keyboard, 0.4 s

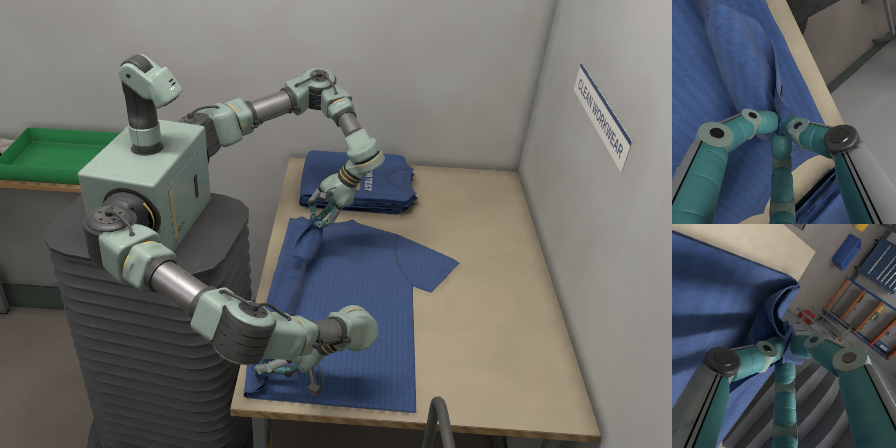R -117 1085 974, -82 58 6, -58 -82 4, 4, tips 0 -6 146, 9 7 147, -10 7 146. L -15 1017 1439, -51 86 3, -86 -51 6, 4, tips 0 4 147, 10 -8 147, -10 -8 147. Base. Camera 1936, 2 58 81, 100 -4 0

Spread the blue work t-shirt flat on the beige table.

R> a9 r3 l1 z26 L> a41 r21 s1 l3 z28
